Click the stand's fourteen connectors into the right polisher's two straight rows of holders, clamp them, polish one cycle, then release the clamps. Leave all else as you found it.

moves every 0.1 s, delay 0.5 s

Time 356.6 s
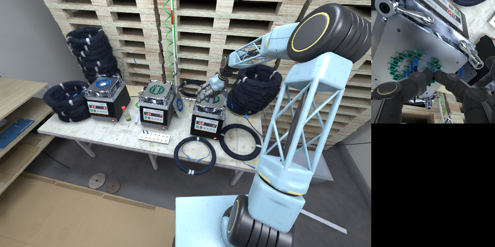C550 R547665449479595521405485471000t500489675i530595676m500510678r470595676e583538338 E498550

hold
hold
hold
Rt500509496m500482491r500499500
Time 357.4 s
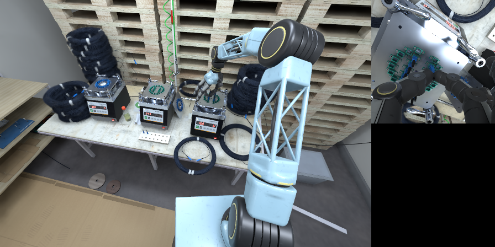C550 R545666453490600499404490474000t500489675i530595676m500510678r470595676e572548351 E498550

R500511500
R500511500
R500512500
R500513500
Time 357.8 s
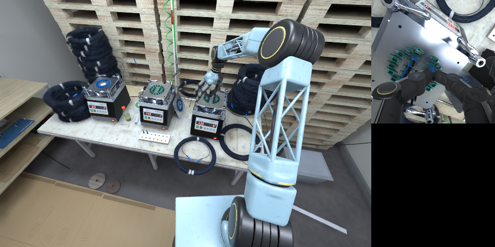C550 R545666453490600499404490474000t500488675i530595676m500510677r470594676e572548351 E498550

R500511500
R500509500
R500504500
R500502500
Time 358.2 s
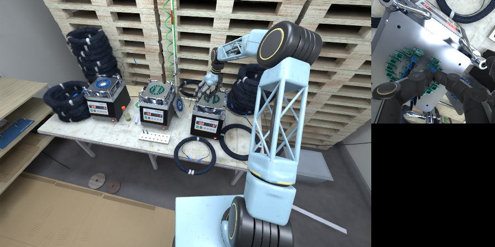C550 R545668453490600498404490474000t500488675i530595676m500510677r470594676e573549353 E498550

R500500500
R500498500
R500498500
hold
hold
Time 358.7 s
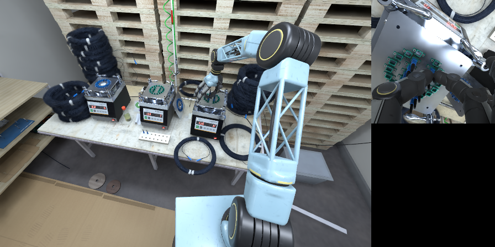C550 R545670453490600498404490474000t500488675i530595676m500510677r470594676e573550353 E498550

Rt500505498m500491497
R500500500t500501500m500499500
Rt500499500m500501500
hold
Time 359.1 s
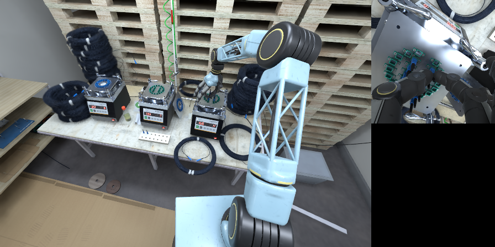C550 R545669452490600498404490474000t500488675i530595676m500510677r470594676e573549353 E498550

Rt500499499m500500499
Rt500498499i500502499m500501499r500502499
Rt500496499m500504499
Rt500496500
Ri500510495m500503501r500510495
R500497500t500498501i500512494m500501501r500512494
R501490500t500498501r500510495
R498480498i500508495r500509495
R492471494i500512492r500512492
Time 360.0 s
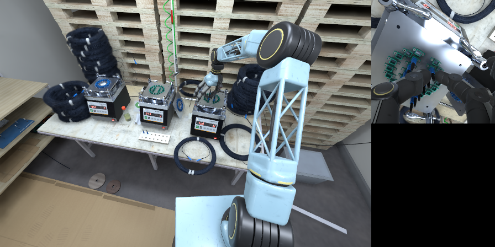C550 R545669453490600498404490474007t500484675i530596676m500514677r470596675e572549353 E498550

R480472486i500513491m500501500r500513491
R466483476500499499500i500511492r500510492
R455494469i500506495r500506495
R451498467i500503497r500503497
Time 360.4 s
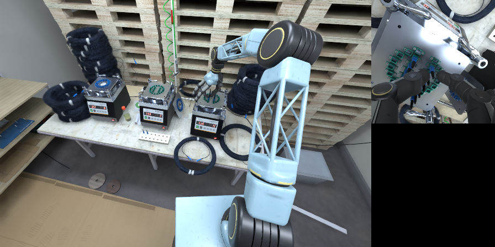C550 R545666453490600498404490474011t500482676i530607670m500516678r470607670e572549352 E498550

R452499467500500499500i500502498
R453499466500499499500i500503497r500505496
R452501467500499499500i500505496
R451503469500499499500
